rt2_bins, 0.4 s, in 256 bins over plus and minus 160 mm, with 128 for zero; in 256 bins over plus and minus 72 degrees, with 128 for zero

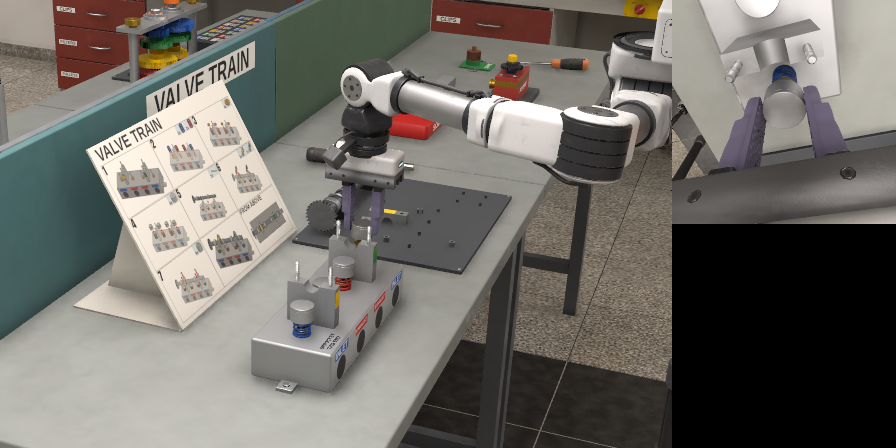R 625 234 995, 0 -1 -100, 100 -3 0, 32. Base. Camera 146 1753 1671, 30 -87 -39, -94 -34 3

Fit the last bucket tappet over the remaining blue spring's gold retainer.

0 128 126 117 128 128 128 254 128 128 128
